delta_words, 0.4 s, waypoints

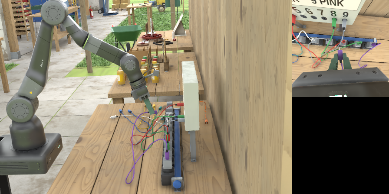R -14 558 1529, 35 94 -2, 9 -5 -99, 15. Base. Camera 794, -2 31 95, 100 7 0

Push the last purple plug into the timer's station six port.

R right 51 down 8 away 91 tipaway 2 cw 6 tipright 4 close 14 B500500500
